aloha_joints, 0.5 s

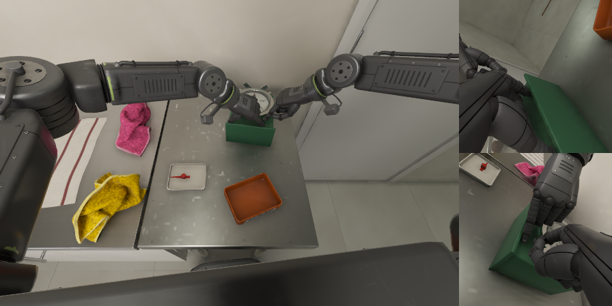R joints 102 59 -119 103 114 -38 -37, 505 -208 102, 0 0 -100, 43 90 0, 0, tips 28 65 79, 23 89 104, 4 34 54, -8 31 50, -19 31 46. L joints 90 13 -107 82 110 -36 -53, 515 -104 87, 27 -8 -96, 26 96 0, 62, tips 11 12 103, 11 -90 103, 5 -36 63, -8 -34 56, -18 -33 50. Torso joints 761. Base. Head -6 57. Camera 122 -9 547, 54 -6 -84, -11 -99 0
[1.568, 0.224, -1.859, 1.434, 1.915, -0.625, -0.917, 0.77, 0.011, 0.012, 0.103, 0.011, -0.090, 0.103, 0.005, -0.036, 0.063, -0.008, -0.034, 0.056, -0.018, -0.033, 0.050, 1.778, 1.036, -2.070, 1.794, 1.996, -0.665, -0.643, 0.00, 0.028, 0.065, 0.079, 0.023, 0.089, 0.104, 0.004, 0.034, 0.054, -0.008, 0.031, 0.050, -0.019, 0.031, 0.046, 0.761, 0.000, 0.000, 0.000, -0.111, 0.998]

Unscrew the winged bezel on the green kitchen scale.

[1.540, 0.214, -1.857, 1.401, 1.917, -0.628, -0.945, 0.74, 0.014, 0.010, 0.103, 0.014, -0.088, 0.104, 0.005, -0.036, 0.063, -0.008, -0.034, 0.056, -0.018, -0.033, 0.050, 1.760, 1.023, -2.066, 1.769, 2.011, -0.661, -0.664, 0.00, 0.028, 0.065, 0.079, 0.024, 0.092, 0.102, 0.004, 0.034, 0.054, -0.008, 0.031, 0.050, -0.019, 0.031, 0.045, 0.760, 0.000, 0.000, 0.000, -0.111, 0.997]
